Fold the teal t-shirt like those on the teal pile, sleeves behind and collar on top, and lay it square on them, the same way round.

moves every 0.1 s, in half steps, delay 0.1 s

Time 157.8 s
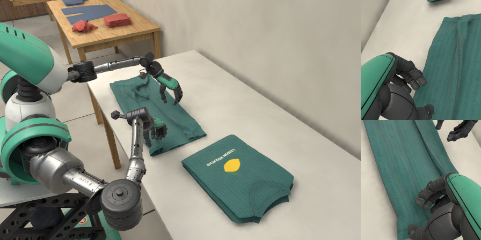C537 R465682462500600500530500595032t515523624i521570626m504570625r487571622l472572610e461639354 L483677525499600500404499529033t515477624i521430625m504430625r488429622l472427609e381649552

R476500532e518496532 B504482500
R476498532 B503481500
R477500529 B503481500
R477498529 B503481500
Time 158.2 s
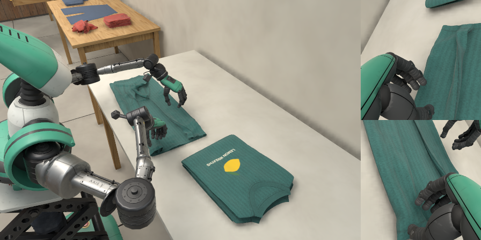C537 R465682462500600500530500595032t515523624i521570626m504570625r487571622l472572610e470639355 L488677519499600500404499529033t515477624i521430625m504430625r488429622l472427609e386649546

R476498530 B503482500
R476500530 B503482500
R476500530 B503482500
R477500529 B504482500
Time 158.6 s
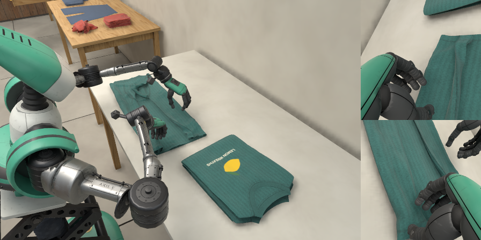C537 R465682462500600500530500595032t515523624i521570626m504570625r487571622l472572610e479640356 L493677513499600500404500529033t515477624i521430625m504430625r488429622l472427609e392649539

R477500527 B504482500
R479500528 B503482500
R479500526 B503483500
R479498526 B503483500
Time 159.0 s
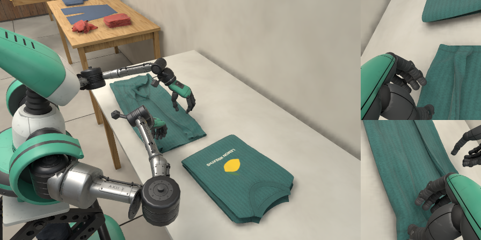C537 R465682462500600500530500595032t515523624i521570626m504570625r487571622l472572610e485641358 L498677507499600500404499529033t515477624i521430625m504430625r488429622l472427609e397649533

R477498527 B503484499
R479500526e505496533 B502484500
R481500523 B503485500
R481498523 B503485500
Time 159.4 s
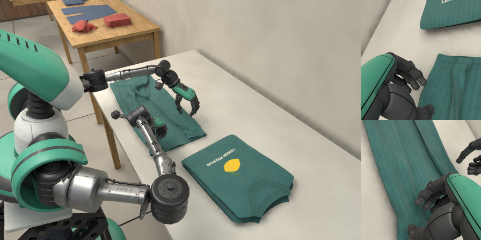C537 R465682462500600500530500595032t515523624i521570626m504570625r487571622l472572610e490641360 L502677501499600500404499529033t515477624i521430625m504430625r488429622l472427609e401649528

R481498523 B503486499
R483500522 B502486500
R483498522 B502487500
R483498520 B502487500
